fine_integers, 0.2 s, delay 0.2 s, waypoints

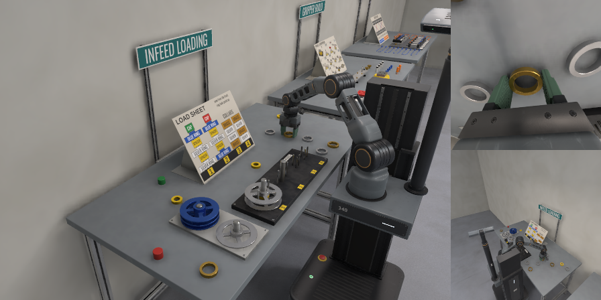R -189 -467 21, 1 1 -100, 0 100 1, 54. Base. Camera 1349 209 824, -72 -51 -48, -57 82 -1
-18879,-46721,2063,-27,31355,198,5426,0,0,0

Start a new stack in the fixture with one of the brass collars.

-11551,-42422,7155,3,31414,-9,4173,14,-1,7
